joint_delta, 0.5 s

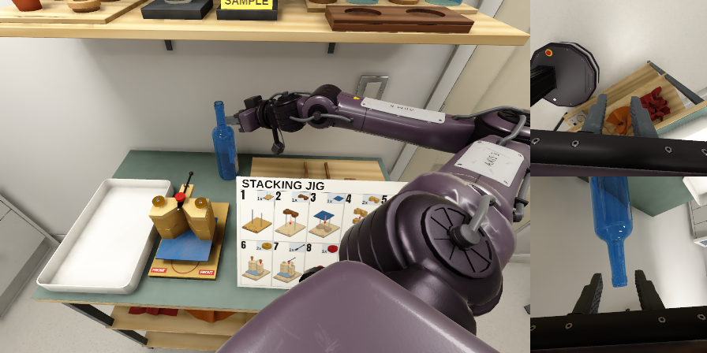R joints 107 104 -112 117 -22 -17 -87, 559 -458 1137, 90 -3 -43, 5 100 3, 42. L joints 126 55 -131 121 -71 12 -119, 410 248 1032, 0 0 -100, 100 0 0, 30. Torso joints 800. Base. Head -49 46. Camera 107 -63 1513, 45 -52 -72, -75 -66 0

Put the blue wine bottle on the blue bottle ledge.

R493499497488520511471500 L500500500500500500501500
